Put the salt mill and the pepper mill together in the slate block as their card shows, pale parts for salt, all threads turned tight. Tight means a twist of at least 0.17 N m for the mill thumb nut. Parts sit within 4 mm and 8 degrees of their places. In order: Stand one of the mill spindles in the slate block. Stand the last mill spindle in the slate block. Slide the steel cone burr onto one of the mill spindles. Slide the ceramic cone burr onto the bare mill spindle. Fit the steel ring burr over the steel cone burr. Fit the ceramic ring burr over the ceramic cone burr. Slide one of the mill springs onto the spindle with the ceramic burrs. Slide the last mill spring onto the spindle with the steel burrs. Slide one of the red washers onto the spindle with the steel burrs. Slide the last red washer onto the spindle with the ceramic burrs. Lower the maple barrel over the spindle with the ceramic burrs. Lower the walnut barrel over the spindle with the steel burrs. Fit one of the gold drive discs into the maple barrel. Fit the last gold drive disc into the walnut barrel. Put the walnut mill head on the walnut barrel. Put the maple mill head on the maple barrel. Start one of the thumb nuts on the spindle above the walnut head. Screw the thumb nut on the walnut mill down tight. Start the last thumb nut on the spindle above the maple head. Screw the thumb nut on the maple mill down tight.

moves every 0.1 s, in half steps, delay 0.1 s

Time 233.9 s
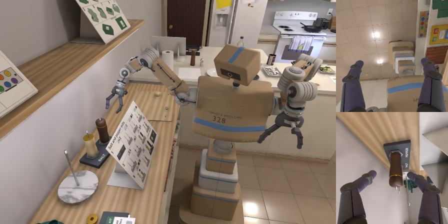C534 R412670519465580452581500442069t500456646i500543646e473588522 L610635402500600500402500520126t500575646i500426647e644575456

R552508594501558499500e521482495
R550506589501560499500e510492490
R547506584501558499500e497500483
R544506578501558499500e495500485
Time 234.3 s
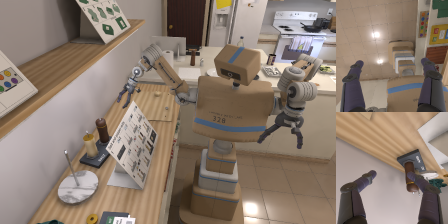C534 R422672539449580470551500414069t500456646i500543646e477585521 L610635402500600500402500520126t500575646i500426647e644575456

R543506577501558499500e500498489
R541504575500558500500e493504487
R540502574500558500500
R540504574500560500500e498502487
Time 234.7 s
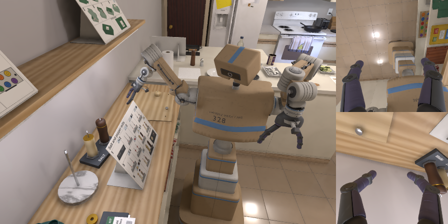C534 R430674555441581492513500401069t500456646i500543646e476584519 L610635402500600500402500520126t500575646i500426647e644575456

R538504570501558499500e504496490
R538504570501558499500e498500487
R537504571500560500500e487506485
R535504570500558500500
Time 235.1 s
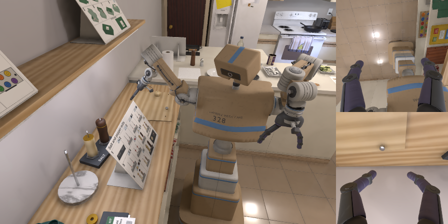C534 R437675570443581517472500404070t500456646i500543646e476584517 L610635402500600500402500520126t500575646i500426647e644575456

R534504571501560499500
R534504571501560499500e464532480
R534504571500560500500e461536485
R537504574500560500500e465538494
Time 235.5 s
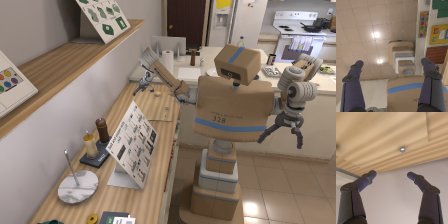C534 R444677585455581538435500424070t500456646i500543646e471588514 L610635402500600500402500520126t500575646i500426647e644575456

R536504576500558500500
R537506577500558500500
R536504578503560500500
R536504578503560500500e494512535
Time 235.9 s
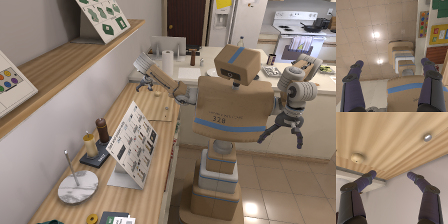C534 R452678600474581552410499456070t500456646i500543646e465595516 L610635402500600500402500520126t500575646i500426647e644575456

R537504583500558500500e521486562
R539504587500558500500t500501500e541476587
R542506592501560499500e552486605
R540510597501560499500e555504619
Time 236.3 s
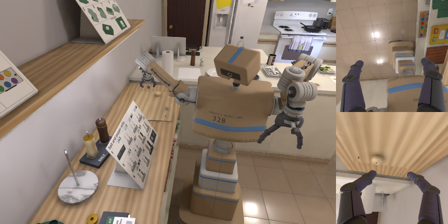C534 R459679617497581558400500496069t500457646i500543646e468594528 L610635402500600500402500520126t500575646i500426647e644575456

R543518602503558500500e554534632
R545528601503554500500e547568633
R541550584500550500500e531602618
R532570564500544500500e512634603
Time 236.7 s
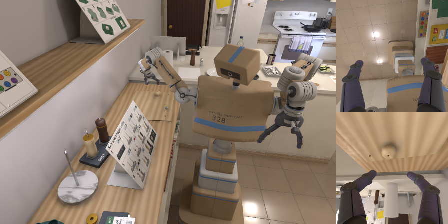C534 R468683637520581555406500535069t500457646i500543646e480600554 L610635402500600500402500520126t500575646i500426647e644575456

R518576534501530499500e497624564
R510568510501516499500e495592537
R506538500501506499500
R506514497
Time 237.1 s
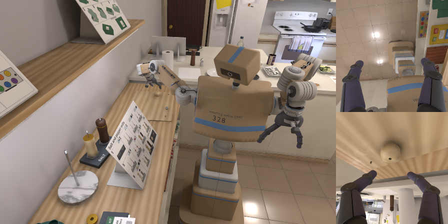C534 R472697646532581549417500555069t500457646i500543646e481622569 L610635403500600500402500520126t500575646i500426647e644575456

hold
hold
R503516497
R504536496e503532511
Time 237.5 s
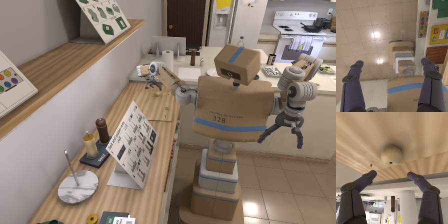C534 R473699646533581549417500556069t500457646i500543646e481624569 L611635403500600500402500520126t500575646i500426647e644575456

R506550497e503546514
R507554501e500552511
R507544504e499546507
R504530501
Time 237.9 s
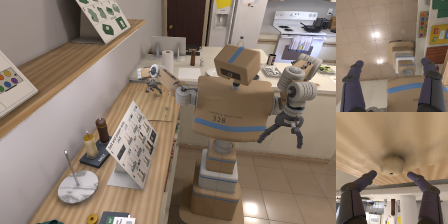C534 R473709646533581548417500556069t500457646i500543646e482631572 L610635403500600500402500520126t500575646i500426647e644575456

R503512500
R503502500
hold
hold
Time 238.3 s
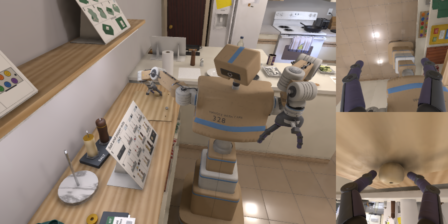C534 R474713646533581549417500556069t500457646i500543646e482635572 L610635403500600500402500520126t500575646i500426647e644575456

Rt500505500i500495500
hold
R503498500t500505500i500495500
Rt500505500i500495500
Rt500505500i500495500
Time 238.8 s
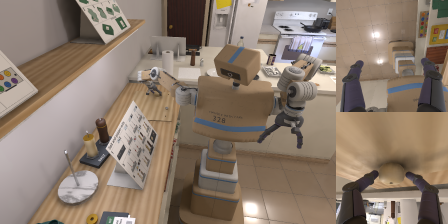C534 R474713646533581549417500556060t500462646i500539646e482635572 L610635403500600500402500520126t500575646i500426647e644575456

R503496500t500505500i500495500
Rt500501500i500495500
Rt500506499i500491499
Rt500512497i500482496
Rt500518495i500475493
hold
